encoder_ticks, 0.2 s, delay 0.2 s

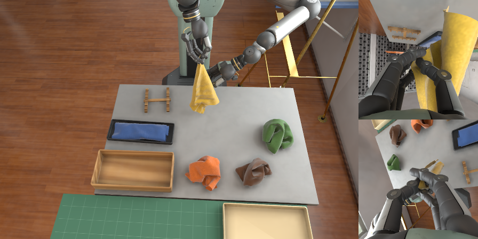R joints 142 7 -121 75 -54 39 -84, 644 27 1152, 37 26 -89, -21 -91 -35, 0, tips 0 2 142, 23 -7 143, 0 14 150, -23 -8 143. L joints 91 55 -95 110 -30 16 -14, 577 52 932, 23 -82 -53, 97 25 3, 0, tips 0 3 145, 23 6 143, 0 -11 150, -23 7 143. Torso joints 607. Base. Camera 1381 -4 1870, -54 -5 -84, -4 100 -4
3659,2127,673,2905,1437,2494,1094,0,0,2,142,23,-7,143,0,14,150,-23,-8,143,3078,2678,972,3296,1707,2232,1885,0,0,3,145,23,6,143,0,-11,150,-23,7,143,607,0,0,2048

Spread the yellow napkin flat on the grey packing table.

3662,2196,707,2980,1415,2473,1230,0,0,12,136,23,-7,142,0,-5,143,-23,-8,142,3137,2725,972,3337,1626,2241,1857,0,0,-12,136,23,5,143,0,7,142,-23,8,143,607,0,0,2048
